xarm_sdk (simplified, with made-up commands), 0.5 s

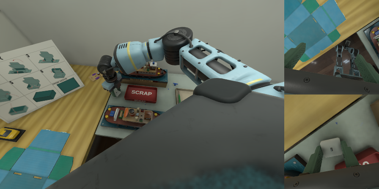R 566 -95 29, 0 0 -100, 48 -88 0, 40. L 399 297 402, 0 0 -100, 0 -100 0, 110. Base. Head -32 54. Camera 169 -39 516, 49 -31 -81, -54 -84 0
right.set_servo_cartesian([566.5, -95.4, 28.9, -179.9, -0.2, 28.5])
right.set_gripper_position(311)
left.set_servo_cartesian([399.1, 297.1, 402.2, 179.9, -0.1, 0.0])
left.set_gripper_position(850)
base.move(0.0, 0.0, 0.0)
head.move(-32.4, 54.4)

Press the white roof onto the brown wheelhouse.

right.set_servo_cartesian([504.8, -74.1, 118.3, -180.0, 0.1, 8.6])
right.set_gripper_position(272)
left.set_servo_cartesian([398.9, 297.1, 402.2, 179.9, -0.1, 0.0])
